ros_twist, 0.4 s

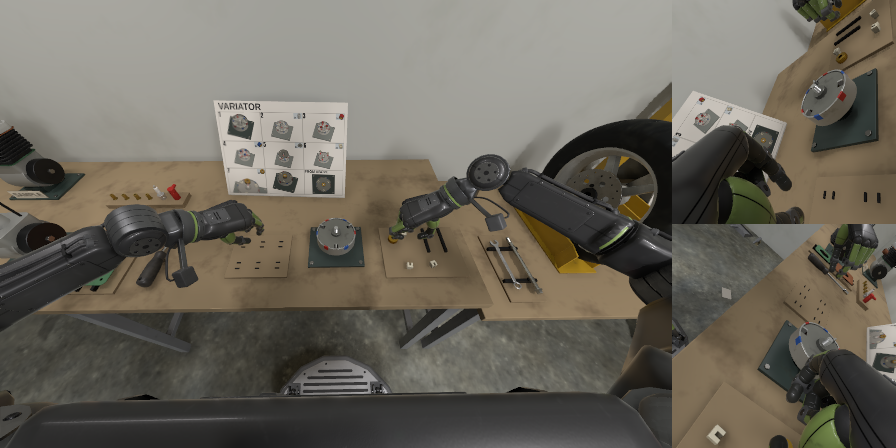R 419 -192 884, 1 1 -100, -2 100 1, 19, tips 17 23 106, 17 71 108, 6 43 74, -10 40 66, -21 39 60. L 416 196 909, 30 -8 -95, -54 80 -24, 8, tips 15 -31 124, 15 -63 125, 6 -44 74, -10 -40 66, -21 -39 60. Base. Head -1 51. Camera 97 -1 1352, 62 -1 -78, -2 -100 0

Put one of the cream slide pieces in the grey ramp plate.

right_twist: {linear: {x: -0.039, y: -0.163, z: -0.113}, angular: {x: -0.02, y: -0.02, z: 0.66}}
right_gripper: {position: 0.020}
right_thumb: {thumb_x: 0.000, thumb_y: 0.000, thumb_z: 0.000}
right_index: {index_x: 0.000, index_y: 0.000, index_z: 0.000}
right_middle: {middle_x: 0.000, middle_y: 0.000, middle_z: 0.000}
right_ring: {ring_x: 0.000, ring_y: 0.000, ring_z: 0.000}
right_little: {little_x: 0.000, little_y: 0.000, little_z: 0.000}
left_twist: {linear: {x: 0.001, y: -0.001, z: 0.000}, angular: {x: 0.00, y: 0.00, z: 0.00}}
left_gripper: {position: 0.008}
left_thumb: {thumb_x: 0.000, thumb_y: 0.000, thumb_z: 0.000}
left_index: {index_x: 0.000, index_y: 0.000, index_z: 0.000}
left_middle: {middle_x: 0.000, middle_y: 0.000, middle_z: 0.000}
left_ring: {ring_x: 0.000, ring_y: 0.000, ring_z: 0.000}
left_little: {little_x: 0.000, little_y: 0.000, little_z: 0.000}
cmd_vel: {linear: {x: 0.000, y: 0.000}, angular: {z: 0.000}}
head: {pan: 0.00, tilt: 0.00}
